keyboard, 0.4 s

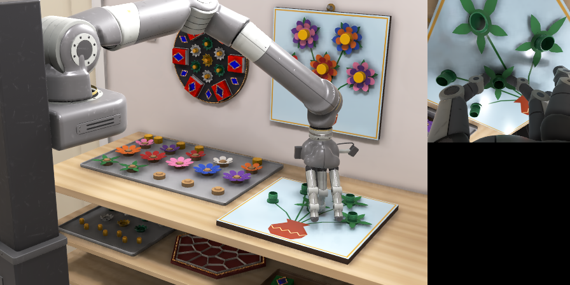R 278 684 1534, 0 100 -3, 6 -3 -100, 36, tips 0 -32 176, 30 114 165, 0 27 178, -30 114 165. Base. Camera 1527, 0 32 95, 100 -1 0

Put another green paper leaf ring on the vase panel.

> f2 x3 thumb 0 -1 1 middle 0 2 1
